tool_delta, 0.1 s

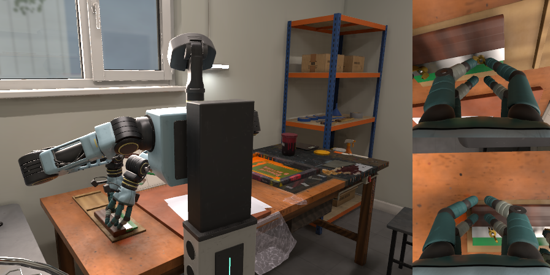R -331 520 982, -37 88 -29, -62 0 78, 9, tips 19 -13 131, 19 13 131, -19 13 131, -19 -13 131. L -365 525 1133, 0 100 0, -45 0 89, 13, tips 20 15 131, 19 -15 131, -19 -13 131, -19 13 131. Base. Camera 574, 0 21 98, 100 0 0

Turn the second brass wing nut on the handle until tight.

R497501506500500500499t500500500i500499500m500507503r500492503 L505488501500500577487t499498500i500502500m500499500r500500500 B500500500
